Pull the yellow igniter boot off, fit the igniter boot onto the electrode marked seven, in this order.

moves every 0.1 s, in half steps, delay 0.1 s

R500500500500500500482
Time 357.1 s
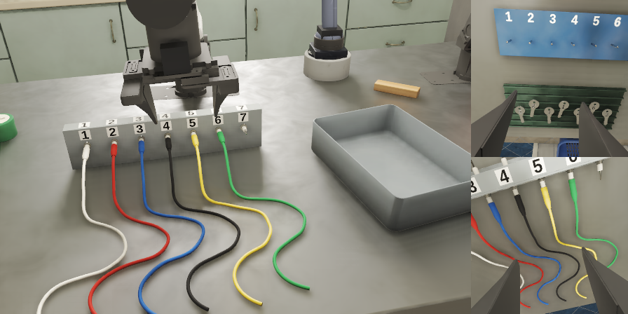C531 R478563381501600502600499507075 L625565393499600501600501508075

R503498507489494492500
R509496516473484481460
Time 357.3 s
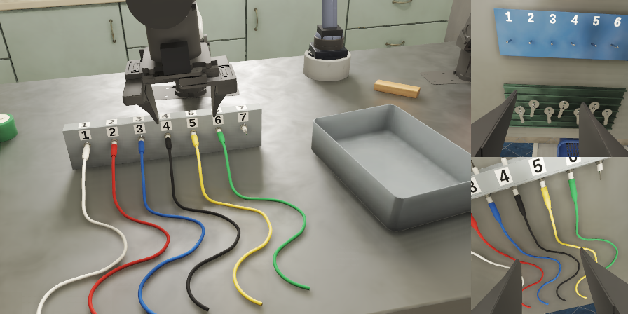C531 R478564382501600502600499507057 L625565393499600501600501508075

R510494545461476470473
R508488577452470465500
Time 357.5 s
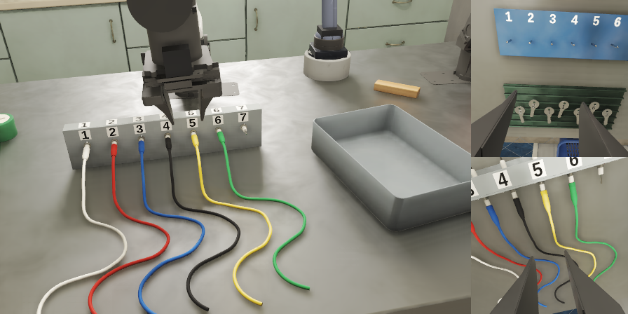C531 R478565384504600501600496509030 L625565393499600501600501508075

R504488588453474467500
R501498586467482478500
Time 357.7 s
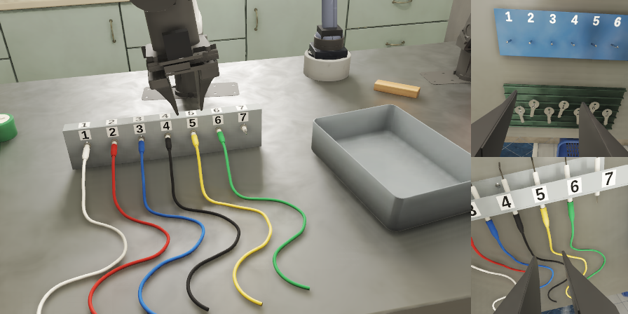C531 R478565392511599492598490515030 L625565393499600501600501508075

R503508560
hold
